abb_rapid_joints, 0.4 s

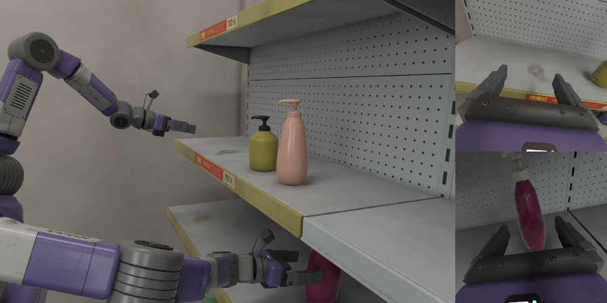R joints 30 88 49 79 -12 -53 114, 734 -110 103, 99 -1 -15, -1 -100 0, 94. L joints -23 15 -56 112 127 38 34, 572 381 399, 98 0 -21, 0 -100 0, 94. Torso joints 174. Camera 256 -775 534, 37 91 -18, 93 -37 1
T_ROB_R: MoveAbsJ [30.5,88.3,49.2,79.3,-12.4,-53.1,114.2], vmax, fine, tool0;
T_ROB_R: g_MoveTo 94.0;
T_ROB_L: MoveAbsJ [-22.8,14.9,-55.6,112.4,126.7,37.6,34.0], vmax, fine, tool0;
T_ROB_L: g_MoveTo 93.8;
Set_torso [174.2];

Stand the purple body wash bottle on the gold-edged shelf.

T_ROB_R: MoveAbsJ [21.8,94.1,50.7,54.0,-15.2,-37.0,118.0], vmax, fine, tool0;
T_ROB_L: g_MoveTo 94.0;
